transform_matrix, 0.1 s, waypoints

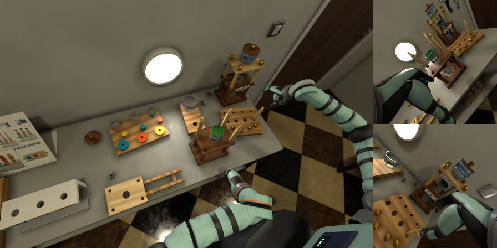R 566 -411 282, -1 0 -100, 96 -27 -1, 48, tips 12 9 104, 20 69 105, 5 69 105. L 375 29 273, 0 0 -100, -94 34 0, 60, tips 13 11 103, 13 -87 105, 5 -37 63. Base. Camera 390 287 965, 37 -34 -87, -58 -81 7
right matrix: 0.267 0.964 -0.007 0.566 0.964 -0.267 0.002 -0.411 0.000 -0.007 -1.000 0.282; gripper: 0.048; thumb: 0.012 0.009 0.104; index: 0.020 0.069 0.105; middle: 0.005 0.069 0.105
left matrix: -0.341 -0.940 0.000 0.375 -0.940 0.341 -0.003 0.029 0.003 -0.001 -1.000 0.273; gripper: 0.060; thumb: 0.013 0.011 0.103; index: 0.013 -0.087 0.105; middle: 0.005 -0.037 0.063
base: 0.000 0.000 0.000

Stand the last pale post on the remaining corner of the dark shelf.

right matrix: 0.366 0.930 0.002 0.573 0.930 -0.366 -0.004 -0.448 -0.003 0.003 -1.000 0.251; thumb: 0.013 0.009 0.104; index: 0.020 0.070 0.105; middle: 0.005 0.070 0.105
left matrix: -0.341 -0.940 0.000 0.376 -0.940 0.341 -0.003 0.030 0.003 -0.001 -1.000 0.273; index: 0.013 -0.089 0.104
base: 0.000 0.000 0.001
